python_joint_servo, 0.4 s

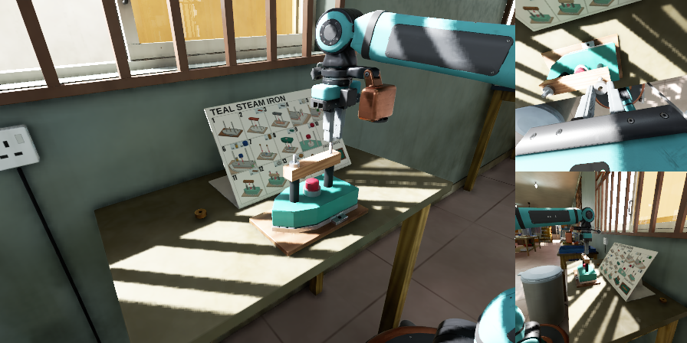R joints -23 -19 101 0 99 -166, 413 148 215, 0 0 -100, 15 -99 0, 22. Camera -101 584 448, 82 -37 -44, -43 -90 -5
arm.servo_j([-0.399, -0.338, 1.757, -0.001, 1.721, -2.891])
arm.gripper.move(0.022)

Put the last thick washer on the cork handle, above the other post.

arm.servo_j([-0.404, -0.337, 1.758, 0.000, 1.719, -2.886])
arm.gripper.move(0.018)
